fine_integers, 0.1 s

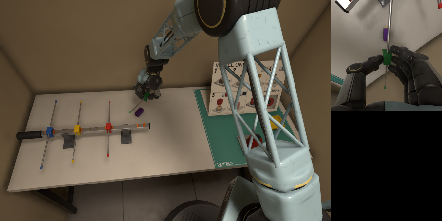R 668 -376 130, 16 -2 -99, 98 -8 16, 18, tips 0 -20 175, 30 16 177, 0 22 179, -30 16 177. Base. Camera 314 187 929, 23 -53 -81, -87 -49 8
66833,-37614,12996,22128,20462,1607,1837,0,-1989,17544,3034,1596,17713,0,2178,17865,-3034,1574,17713,0,0,0

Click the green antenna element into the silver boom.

65587,-33878,13478,19417,23342,1853,308,0,-1784,17441,3034,1692,17713,0,1678,17665,-3034,1670,17713,-14,-1,-2
